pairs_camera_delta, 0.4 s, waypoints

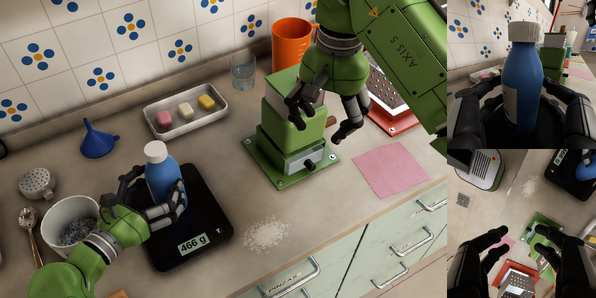R 164 -42 623, 6 65 75, -84 -38 40, 44, tips 18 -30 146, 18 30 146, -18 30 147, -18 -30 146. L -118 66 737, 52 -60 61, 86 35 -39, 58, tips 18 38 147, 18 -36 146, -18 -36 146, -18 37 146. Camera 694, -7 -65 -75

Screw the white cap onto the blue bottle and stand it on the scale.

R: position x=+0 y=+0 z=+0 grip=+1 thumb thumb_x=+0 thumb_y=+0 thumb_z=+0 index index_x=+0 index_y=+0 index_z=+0 middle middle_x=+0 middle_y=-1 middle_z=+0 ring ring_x=+0 ring_y=+0 ring_z=+0 | L: position x=+0 y=+0 z=+0 grip=-14 thumb thumb_x=+0 thumb_y=-5 thumb_z=+0 index index_x=+0 index_y=+8 index_z=-1 middle middle_x=+0 middle_y=+8 middle_z=-1 ring ring_x=+0 ring_y=-8 ring_z=-1
